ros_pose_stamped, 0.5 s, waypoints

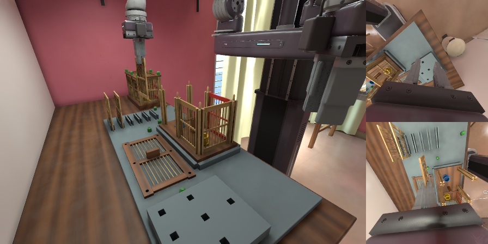R 454 -213 1082, 4 4 -100, -100 0 -4, 3. L 367 340 1045, 0 0 -100, 71 71 0, 34. Base. Camera 650 434 1137, -45 -79 -43, -86 51 -3
right_pose: {position: {x: 0.4537, y: -0.2131, z: 1.0820}, orientation: {x: -0.708, y: 0.706, z: -0.001, w: 0.026}}
right_gripper: {position: 0.0030}
left_pose: {position: {x: 0.3665, y: 0.3400, z: 1.0449}, orientation: {x: 0.382, y: 0.924, z: 0.001, w: 0.002}}
left_gripper: {position: 0.0345}
base: {forward: 0.0000, left: 0.0000, turn_left: 0.000}

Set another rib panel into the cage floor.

right_pose: {position: {x: 0.4019, y: -0.0953, z: 1.1573}, orientation: {x: -0.707, y: 0.706, z: 0.025, w: 0.030}}
right_gripper: {position: 0.0000}
left_pose: {position: {x: 0.3663, y: 0.3406, z: 1.0449}, orientation: {x: 0.382, y: 0.924, z: 0.001, w: 0.002}}
base: {forward: 0.0000, left: 0.0001, turn_left: 0.000}
